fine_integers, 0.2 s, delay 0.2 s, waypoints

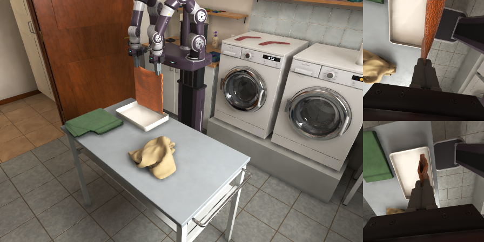R 314 -115 1143, 0 0 -100, -100 -1 0, 4. L 309 90 1143, -1 1 -100, -100 -1 1, 4. Base. Camera 1323 1196 1727, -63 -56 -54, -67 74 2
31399,-11519,114280,22286,-22080,-17,431,30943,8979,114300,22336,-22081,-226,427,0,0,0

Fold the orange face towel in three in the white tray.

32920,-11569,111929,22357,-22041,21,0,32530,8989,111966,22332,-22041,-46,0,-4,-35,0
